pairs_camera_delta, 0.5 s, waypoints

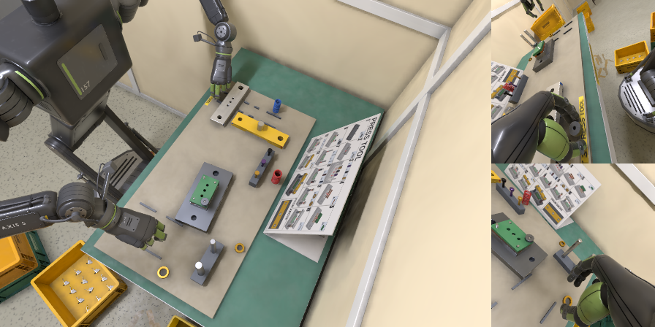R -256 180 798, -7 46 88, 97 22 -4, 37, tips 15 20 125, 24 73 126, 6 72 125, -10 40 66, -21 39 60. L -114 -293 1215, -7 47 88, 12 -87 47, 36, tips 15 -21 125, 24 -72 126, 6 -72 125, -10 -40 66, -21 -39 60. Base. Camera 972, 7 -46 -88

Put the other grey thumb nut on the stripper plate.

R: position x=+0 y=+0 z=+0 thumb thumb_x=+0 thumb_y=-1 thumb_z=+0 index index_x=+0 index_y=+1 index_z=+0 middle middle_x=+0 middle_y=+0 middle_z=+0 ring ring_x=+0 ring_y=+0 ring_z=+0 little little_x=+0 little_y=+0 little_z=+0 | L: position x=+0 y=+0 z=+0 grip=-30 thumb thumb_x=-1 thumb_y=-10 thumb_z=+0 index index_x=+0 index_y=+13 index_z=+0 middle middle_x=+0 middle_y=+10 middle_z=+0 ring ring_x=+0 ring_y=+0 ring_z=-1 little little_x=+0 little_y=+0 little_z=+0
